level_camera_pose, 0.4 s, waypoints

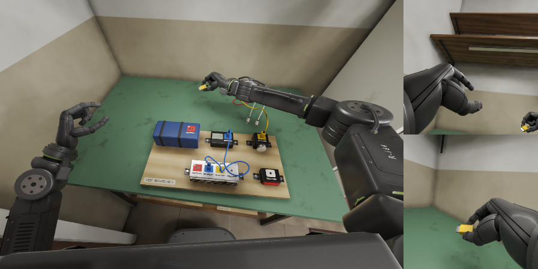R 12 402 557, -68 69 24, -19 -49 85, 3, tips 10 29 105, 15 51 106, 5 38 53, -8 36 47, -19 35 43. L -273 292 292, 68 16 72, 36 78 -52, 15, tips 13 -20 105, 13 -59 105, 6 -37 62, -8 -34 55, -18 -33 50. Base. Head -3 53. Camera 531, 0 80 60, 100 0 0
R503600389432569524481451585003t500500500i500500500m500500500r500500500l500500500 L432573323568516572536578448015t500500500i500500500m500500500r500500500l500500500 B500500500 E500500

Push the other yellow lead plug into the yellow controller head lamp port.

R506589377431568525449431551000t504522491i502478491l500499501 L432573323568516572536578448014m500501500 E501500
